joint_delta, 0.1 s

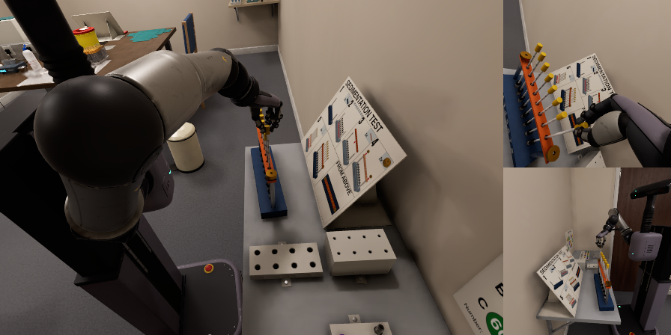R joints 152 30 64 124 -76 -54 68, 386 44 1094, 2 0 -100, 92 39 2, 4, tips 12 30 104, 19 44 105, 5 48 105, -8 36 47. Torso joints 737. Base. Camera 310 -466 1437, 4 74 -67, 99 -14 -9

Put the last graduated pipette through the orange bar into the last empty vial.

R482481462542422545576496t501511497i499495498m500494497r500500500 B500500500
